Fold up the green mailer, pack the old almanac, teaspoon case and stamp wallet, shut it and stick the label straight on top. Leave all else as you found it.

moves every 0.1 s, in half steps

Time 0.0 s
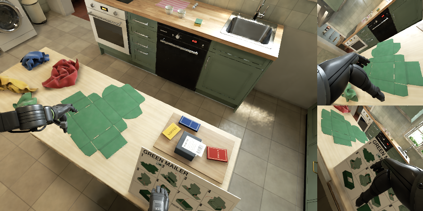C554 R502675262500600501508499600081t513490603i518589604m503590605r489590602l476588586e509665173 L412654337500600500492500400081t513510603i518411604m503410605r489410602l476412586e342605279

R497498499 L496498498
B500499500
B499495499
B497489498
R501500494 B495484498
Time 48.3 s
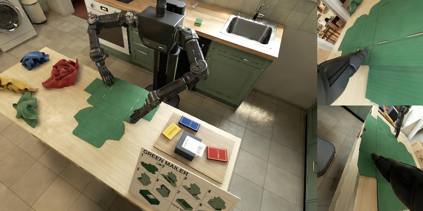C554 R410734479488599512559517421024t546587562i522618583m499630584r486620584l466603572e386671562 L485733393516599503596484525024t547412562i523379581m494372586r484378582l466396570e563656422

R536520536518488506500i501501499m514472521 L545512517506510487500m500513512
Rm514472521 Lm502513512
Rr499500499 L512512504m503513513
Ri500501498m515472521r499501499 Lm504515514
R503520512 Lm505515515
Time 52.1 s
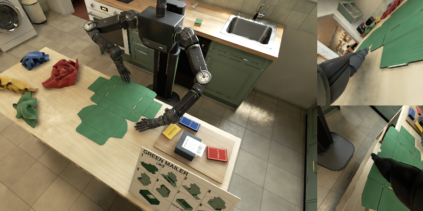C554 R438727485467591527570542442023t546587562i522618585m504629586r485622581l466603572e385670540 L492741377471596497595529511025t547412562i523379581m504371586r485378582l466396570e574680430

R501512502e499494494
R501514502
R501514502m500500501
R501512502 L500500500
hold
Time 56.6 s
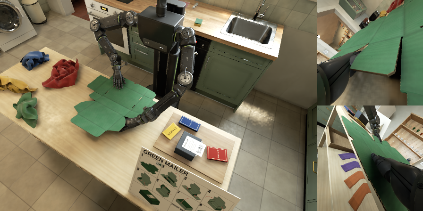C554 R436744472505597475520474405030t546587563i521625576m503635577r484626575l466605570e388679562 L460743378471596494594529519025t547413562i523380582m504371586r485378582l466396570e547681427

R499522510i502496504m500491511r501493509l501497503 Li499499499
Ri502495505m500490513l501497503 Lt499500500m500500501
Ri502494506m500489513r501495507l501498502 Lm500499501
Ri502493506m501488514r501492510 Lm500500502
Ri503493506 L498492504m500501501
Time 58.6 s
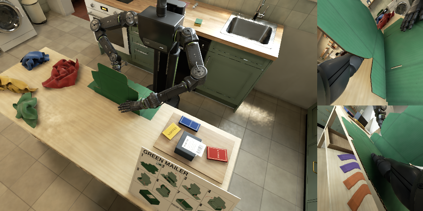C554 R436744473505596472520472406027t547587562i523622580m503631583r485622580l467602573e389679563 L468723399477597503597523494024t546412561i523379581m504371585r485378582l466396570e564666424

Rm502478519l500501498 L527534544498502492500
Rm502477519r503486513l500501499 L521540534494502494500t503502501
Rm502477519r503486513l500501498 L515544524489502497500t504502502
Rm502477520 L508540514487502501500
Rm502477519r503485514 L504532510488502503500
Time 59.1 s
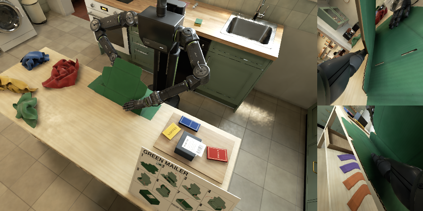C554 R436744472505596472520472406026t547587563i523621581m503630584r485622581l467603572e389679563 L472731405481598500598519492024t547412561i522379581m504371585r485378582l466396570e568665424

Ri499490509m502476520l500499500 L501520506t503503502
Ri499490510l500499501 L499510503496502500500
Rm502475520l499502497
L500504500t504503503
Rl499503495 Lt506504503
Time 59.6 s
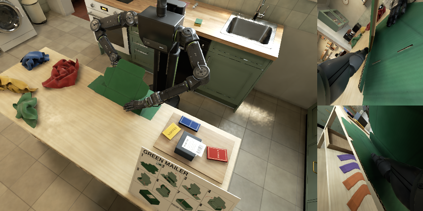C554 R436743472505596472520471406025t547587562i523621581m503630585r485621582l467601574e389679563 L473734406479598496597521491024t546412561i522379581m504371585r485378582l466396570e568666425

Lt506504504
Ri498491509m503475520l500502497 Lt504504504
Rr503486512 Lt503503504
Rm503474520l500499501 Lt504504504
Rl500501498
Lt505504503
Rl499503496
Lt506504503
hold
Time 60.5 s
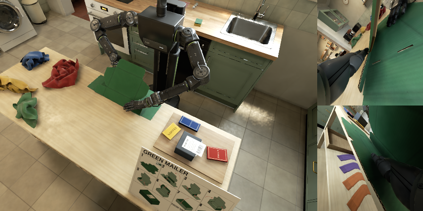C554 R436743472505596472520471406025t547587562i523620581m503630585r485621582l467602574e389679563 L473734406479598496597521491025t545412563i522379581m504371585r485378582l466396570e568666425

Rr504487512 Lt507505503
Rm503474520l500502498
Rl500499501
Rl500499500 Lt507505502
Rl500501499
R499528510517502501500r503487511l500502497 Lt506504502
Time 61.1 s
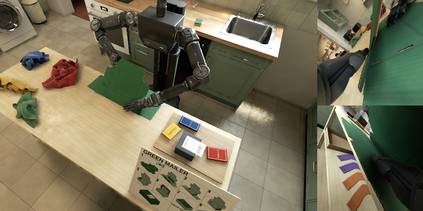C554 R436743472505596472520471406025t547587562i523620581m503630585r485621582l466602573e389679563 L473734406479598496597520491026t545413563i522379581m504371585r485378582l466396570e568666425

Lt507504502
Rl500501498 L500500500499502498500t508504502
Rl500501498 L493474488508500498500t507504502
L484446474515498498500t507504502
L469436453512498504500t505502501
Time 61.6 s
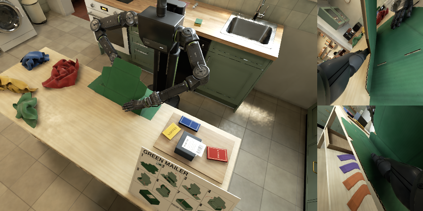C554 R436743472505596472520471406025t547587562i523620581m504630585r485621582l467602574e389679563 L471728403480598502598520493028t550416564i522379581m504371585r485378582l466396570e567666424

L458448439505498509500t502501501e459504495
Ri497491509 L452474426500494512500t503501499e443518495
L451498420497488511500t501500499e436528499
L455526422496482509500t496497498e432538504
L463546429495480508500e433544509
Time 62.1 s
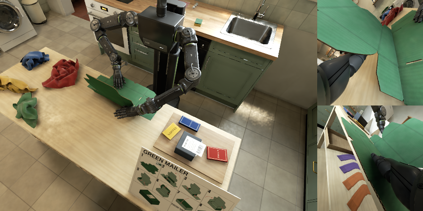C554 R436743472505596472520471406025t547587562i523620581m504630585r485621582l467602574e389679563 L461726386473596501596527500028t551415563i522379581m504371585r485378582l466396570e555670424

Ri498491508m503473520 L497556438497482507500t495497499
Rr504488511 L534554449498484504500
L575544458
Ri497491508r503488511 L602532468499496498500
Ri497490509 L615520485499506491500
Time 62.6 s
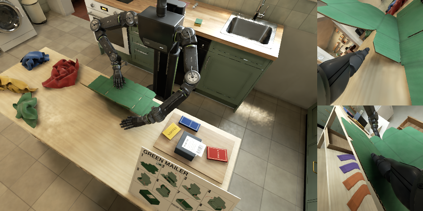C554 R436743472505596472520471406025t547587562i523620581m504629585r485621582l467602574e389679563 L474736376471596498595529508025t547413563i522379581m504371585r485378582l466396570e556678426

L614512503499516484500e569486502
Ri497490509r503489511 L598508522498526478500e558472499
L579504533499528475500
Ri497490510 L548502529500522481500
Rr503489510
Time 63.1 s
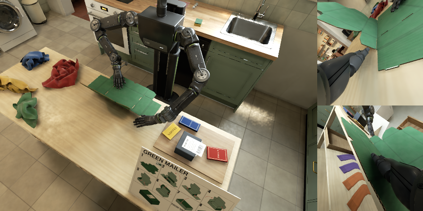C554 R436743472505596472520471406025t547587562i522620582m504629585r485621582l467602574e389679563 L492737381485599500598515491025t547413563i522379581m504371585r485378582l466396570e569674427

Rm503473520r503488511 L504500507502504496500
Ri497491509
Rr503490510 L498498501
L497498502
Rr503490509 L484498512
Rm503472520r503488511 L471496525
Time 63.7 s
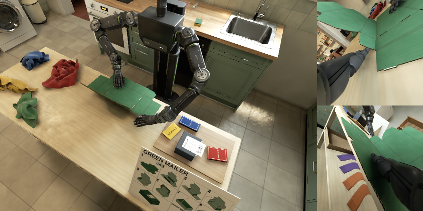C554 R436743472505596472520471406025t547587562i522620582m504629585r485622582l467602573e389679563 L492737382486599502599514491025t547413563i522379581m504371585r485378582l466396570e569673426

L460496534
Rr503490509 L461494536500502500500
Ri497491508 L478492532
Rm503472521 L496486528
L518482529500500500500
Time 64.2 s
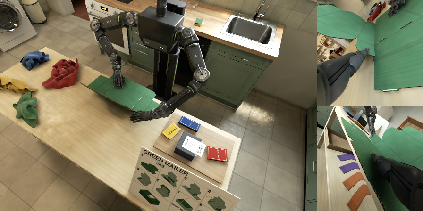C554 R436743472505596472520471406025t547587562i522620581m504629585r485621582l467602573e389679563 L486736389486599501598514490025t547413563i522379581m504371585r485378582l466396570e570672426

L529478532
Ri497491509m503472521 L532478537500498500500e550476509
L526480543e546472509
L518482548500496500500
L510484550i501500500
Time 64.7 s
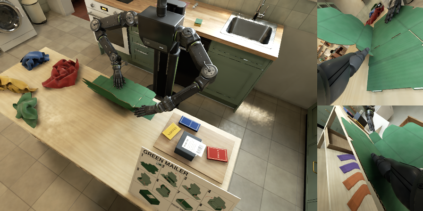C554 R436743472505596472520471406025t547587562i522620581m504630585r485621582l467602573e389679563 L492731397486599501599514492025t547413563i522380581m504371585r485378582l466396570e580667428

L503488555502498499500
L497490553502498499500i502500500
L491492555
Rm503471521 L486494553500498500500
L480496552500498500500
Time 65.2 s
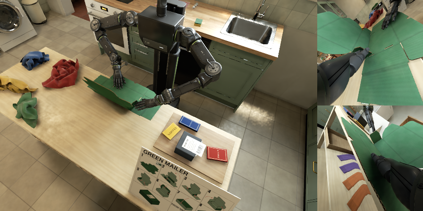C554 R436743472505596472520471406025t547587562i522620581m504630585r485621582l467602573e389679563 L491729409486599501599514494025t547413563i522380582m504371585r485378582l466396570e585663430

L474500549500498500500i502499499
Ri498491509 L467502546500498500500
L462504542500498500500e471492487
Rr503491509 L455506534500498500500i499500500e465490484
L455506526
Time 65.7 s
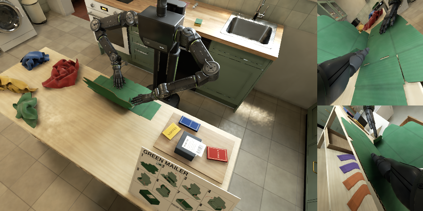C554 R436743472505596472520471406025t547587562i523620581m504630585r485621582l467603573e389679563 L484730418486599500599514496026t547413563i524379581m503371586r485378582l466396570e580661427

L467506515
L487502506m501500500
L520498490
Ri497491509 L547496473500502500500
L560494456500504500500
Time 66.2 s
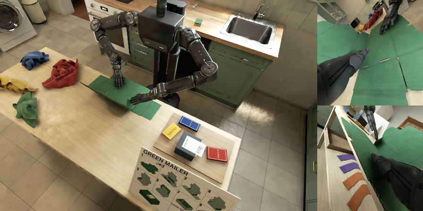C554 R436743472505596472520471406025t547587562i523621581m504630585r485622582l467603573e389679563 L484730418486599500599514496025t547413563i523379581m504371586r485378582l466396570e580661427

L560494445
L554494439500504500500
L548494440502504499500
L531496460
L514496480500502500500
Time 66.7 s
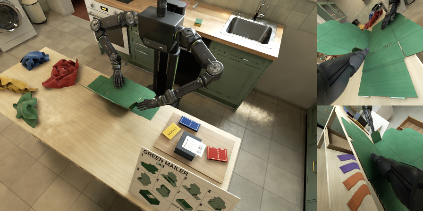C554 R436743472505596472520471406025t547587562i522621581m504630585r485622582l467603573e389679563 L495729406486599501599514493025t547413563i523379581m504371586r485378582l466396570e587663431

hold
hold
L498500501
R499524510 L506500501501500502500
R500504504 L543504497502502511500
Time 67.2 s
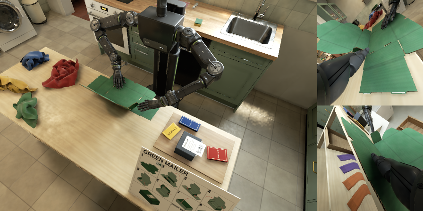C554 R436743472505596472520472406025t547587562i522620582m504629585r485621582l467603573e389679563 L497729405485599502599515493025t547413563i523379581m504371586r485378582l466396570e588664431

R503482501 L581510497501506521500
R504466502 L589514527502510522500
R499460503514500503500i498493506m502475516r502493506 L573514565503514520500
R487460494519490505500i501502498m501477513r499502498 L544512602502516511500e554494542
R473464483526478508500i502508492m500486507r498506494 L526512618501516506500e543490535
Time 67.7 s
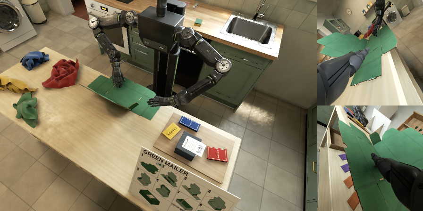C554 R435735472504598481523481405009t547587562i521613589m507605604r488614590l467603572e387674561 L512731417472596504595528484025t547413563i523379581m504371586r485378582l466396570e602666442

R465464474531472509500i502509491m500495503r497507493 L513512624502514503500e534488528
R463462471531470509500m499503499r498506494 L510512623502516503500e527492525
R465460470530468510500m498511495r499504496 L509512626501516502500
R465462470529466508500m498520487 L509512626501516502500
R466472467524464504500m498518488 L505518626501516502500
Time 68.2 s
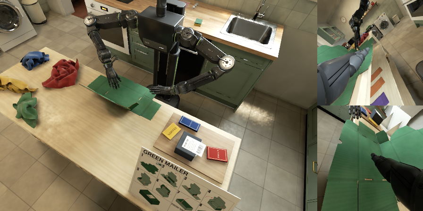C554 R426728465498600504546505411019t547587562i522620582m505617597r485621582l467603572e383666550 L514734444471596507592529474025t547413563i523379581m504371586r485378582l466396570e609664448

R465482463520462497500m499512490 L498528619502514503500
R467492457514460492500m499506494 L482548605504512502500
R468500456509460488500m500503496 L466566589503508501500
R468506456505460485500m500505495 L451582570e430558451
R469510458505462485500e512516436 L447584556e425566459
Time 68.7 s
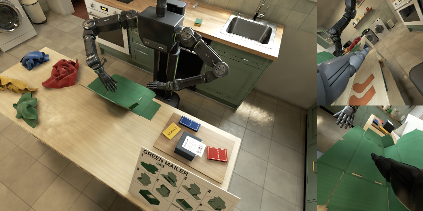C554 R419727456502599513572508431023t547587562i522620582m504626590r485622582l467603572e384667537 L507748464471595511590530468025t547413563i523379581m504371586r485378582l466396570e603672444

R475520464503466486500e515518437 L463560535e449552478
R482532471503474489500m500503497
R491538485501484494500 L497506507
R495536496m500502497
R495534503
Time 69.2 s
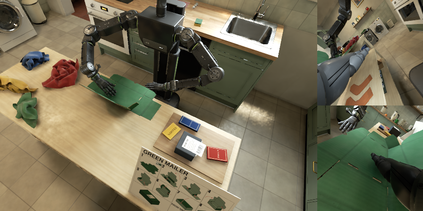C554 R416734451507598516582504443025t546587562i522620582m504629585r485622582l467603572e387671527 L504754467471595511590531468025t547413563i523379581m504371586r485378582l466396570e597678442

R493532507m500499500
R491530508m500499501
R492530510
R494526509m499498502
Rm498497505r498497504
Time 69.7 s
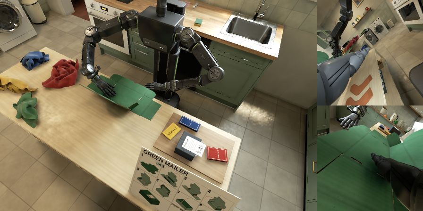C554 R414738452508599513582501442028t546587562i522622580m505635578r486627575l467603572e388674528 L504753467471595511590531468025t547413563i523379581m504371586r485378582l466396570e597678442

Rm498495507r498496505
Rm498494509r498494507
Rm497492511r498493508l499500500
R498512504i500498503m497491511r498493509l499500499
Rm497491511r497493509
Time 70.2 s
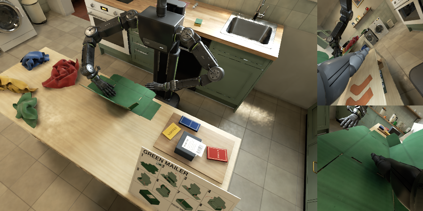C554 R414738452509599512582500442028t546587562i522622580m505634579r486626576l467603572e388674528 L504753467471595511590531468025t547413563i523379581m504371586r485378582l466396570e597678442

Ri500498503m497490512r497492510
Rm497490511r497491510 L497500499
Ri500497503m497490512r497491511
Ri500496504m496489512r497490511l499501498
Rm496488513r497490512l499501497
Ri501499501m496487514r497488513l500501497
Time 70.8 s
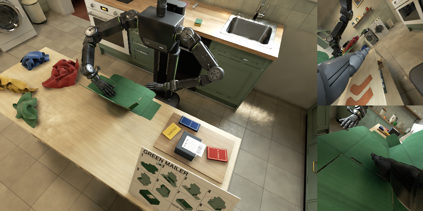C554 R414738451509599512582499443026t546587562i522620582m504633580r485625578l466602573e388674528 L504754467471595511590531468025t547413563i523379581m504371586r485378582l466396570e597679441

Ri501499501m496487514r497488513l500502497
Rm497486514r497486514l500502498 L485498495
R495520508 L461498486
R493522507i500499500m496485515r497486514 L443494479
R491524508r497485514l500501498 L437486478
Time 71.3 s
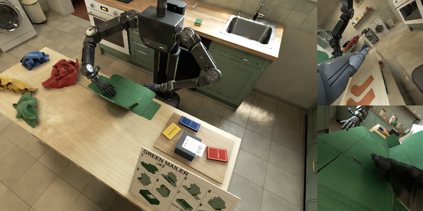C554 R414738451510599511582498443026t546587562i523619582m504632581r485624579l466604571e388675528 L497753465471595511589531468025t547413563i523379581m504371586r485378582l466396570e593681440

Rm496485515 L452474483
R494524509i500501500m496484516r497484515 L472464489
Ri500501499l500501499 L488454496499500498500
Ri500500501m498483517r499484515l500501499 L496450498497500495500
Ri499500500m499482518r500483516 L499450498498502492500
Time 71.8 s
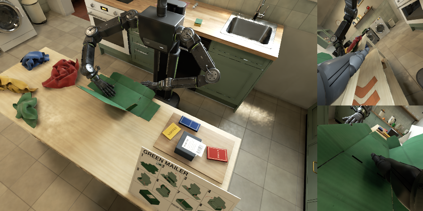C554 R414738451510599509582497442027t546587562i523621581m502633581r484624579l467604571e388675529 L493745463472596510590530468025t547413563i523379581m504371586r485378582l466396570e592681439

Rm499481519l500501498 L500450496496502490500
Ri499499501m499479520r500482516 L496448490496500490500l500501500
L493450485496500490500l500501500
Rm499478521r500481517l500501499 L490454480496500490500
Rm500477521r501481517 L484458474496502490500l499500499
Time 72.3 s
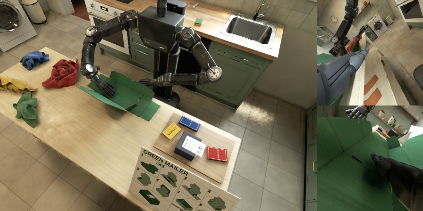C554 R414738451511599509582497442026t546587562i522620581m502631583r484623580l467603572e388675529 L492735460479598508592522467025t547413563i523379581m504371586r485378582l468398572e592677437

Ri500499501r501481517 L481462469496500490500l499499499
Rr501481516l499501498 L478470464496500490500l498498498
Ri501500500m500478519r501481516 L477476463496500490500l497498498
Ri500501499 L477482458496500493500
Rm500478519r501481516l500501499 L476490456495500491500
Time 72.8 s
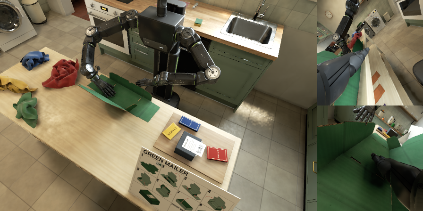C554 R414738451511599509581497442025t546587562i523620581m503630584r484622581l466603572e388675529 L488729452486599505593515466025t547413563i523379581m504371586r485378582l469398572e587673433

Rm500478519l500501499 L476500456496498490500l496499499
Rm501477518 L474508457496498490500l495499499
Rm501478518r502481516l500501498 L475516459496498490500l495500499
L480516468498498492500l495501500
Rm501476519 L487512480499498494500l495503502
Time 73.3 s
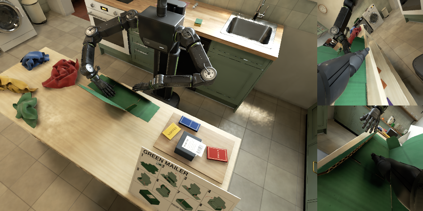C554 R414738451511599509581497442025t546587562i522621581m504630584r485622582l467603572e388675529 L484731443492600502594508466025t547413563i523379581m504371586r485378582l467396571e580674430

Rl500501499 Ll495503503
Rr501480516l500501499 Ll495501499
L506498510503498501500
Rm500475519l500501498 L518490533504498507500l496500498
L529488555506498510500l497500498e544496518
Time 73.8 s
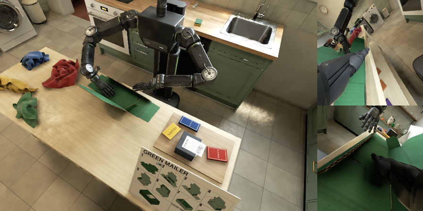C554 R414738451511599509581496442025t546587562i522621581m504629585r486621582l467604571e388675529 L485730446490599503593511466025t547413563i523379581m504371586r485378582l465397572e581674431

Rm500475519 L536496567507500515500l498500498e550498524
Rr501481515l499501499 L535514568507500515500l498500497
L533532564507500515500l499499497
Rr501482515 L542540545506494510500l500499497
Rm500475519l500501499 L559534516505486504500l503500500
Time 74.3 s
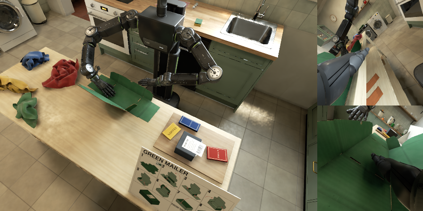C554 R414738451511599509581496442025t546587562i522621581m504629585r485621582l466604571e388675529 L494735459479598507592522468025t547413563i523379581m504371586r485378582l463397570e592675437

L578524485501478497500l503500501
L591512465499472491500
Rr500482514 L598504456498470489500l501500501
L597502452497470488500
Rm500475520 L577500462498476489500
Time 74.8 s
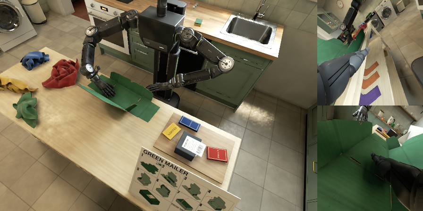C554 R414737451511599509581496442025t546587562i522621581m504629585r485621582l466604570e388675529 L515737450484599502598516489025t547413563i523379581m504371586r485378582l466397571e609666449

L545500477
L514500492500494496500
Rr501482515
hold
L498500501
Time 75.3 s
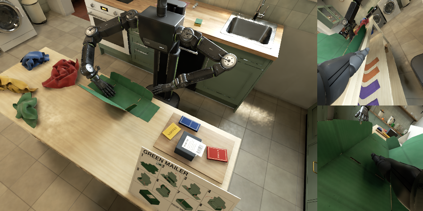C554 R414737451511599509581496442025t546587562i522621581m504629585r485621582l466604570e388675529 L519737449486599501599514493025t547413563i523379581m504371586r485378582l466397571e613663452

Rr501483514 L495500491500502500500
L487502475500506500500
L481500462500508500500
L483494454500508500500
Rm500474520 L488486453500506500500
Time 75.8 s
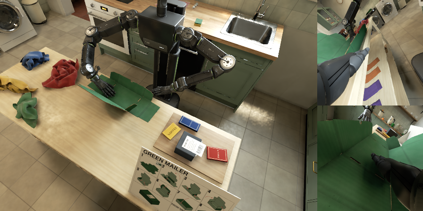C554 R414737451511599509581496442025t546587562i522621581m504629585r485621582l466604570e388675529 L517737442486599502598514489025t547413563i523379581m504371586r485378582l466397571e610664449

L491478454
Rr501484514 L487476456500502500500
L481476458500504500500
L473478460
L466480464499506498500
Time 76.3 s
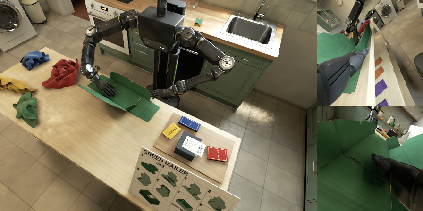C554 R414737451511599509581496442025t546587562i522621581m504630585r485621582l466604570e388675529 L514732432486599503598514486025t547413563i523379581m504371586r487379583l466397571e608664446

L460482466499506498500
Rm500474519 L456484471500506500500r498499498e464506468
L452488475500506500500
L450490479498506501500m499499499
L447494483498506501500
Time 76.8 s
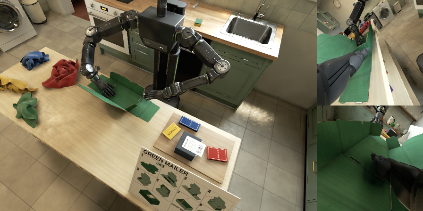C554 R414737451511599509581496442025t546587562i522621581m504629585r485621582l466604570e388675529 L505729426486599503597514481025t547413563i523379581m505372587r485378581l466397571e600667439

L446496489500506500500m498498498r500500501
Rm500474520 L445498494500506500500m498498498
Rr500484513 L444500501499508498500
L446504507
L448506515498504501500
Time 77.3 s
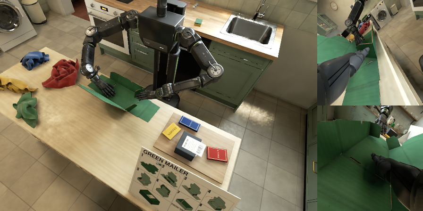C554 R414738451511599509581496442025t546587562i522621581m504629585r485621582l466604570e388675529 L492729425487599504596514476026t547413563i522379581m503370585r485378582l466397571e589670433

Rr500485513 L458506516m501501501
L475504513500502500500
L504498500500500500500
Rm500473521 L538490481500496500500
L551488476500494500500i500501500
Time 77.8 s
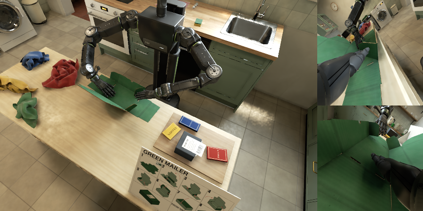C554 R414738451511599509581496442025t546587562i522621581m504630585r485622582l466604570e388675529 L492729424486599504596514476026t547413563i522379581m504371586r485378582l466397571e588671433

L536492482
hold
L499500498499500498500
Rm500472521 Li500500501
Rr501485514 Li500499500
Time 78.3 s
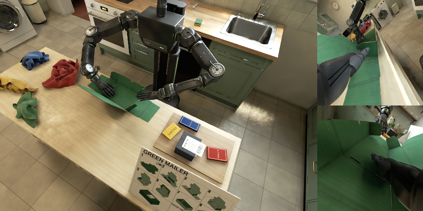C554 R414738451511599509581496442025t546587562i522621581m504630585r485622582l466604570e388675529 L496728423486599503596514477025t547413563i522380581m504371586r485378582l466397571e591670435

hold
hold
Rr501486513
Rr501484514 L497500502
hold
Rr500484513
Rr500485513
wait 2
R500502504 L496470500e503484498
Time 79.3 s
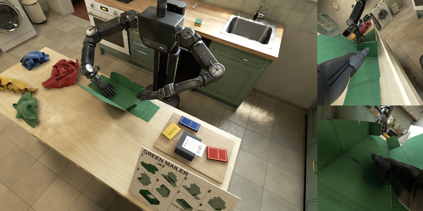C554 R414738451511599509581496442025t546587562i522621581m504630585r485622582l466604570e388675529 L496728423486599503596514477025t547413563i522379581m504371586r485378582l466397571e591670434

R503480498 L496438500i501500500e505472497
R502464496m500473519 L486414504499500494500e496464490
R498460504m499476515r500491506 L473412510496500486500e476464480
R478460525504504507500r500500499 L453428515494500475500e440466464
R457464545496510505500m499493503r500510492 L438446517491500466500e408466453
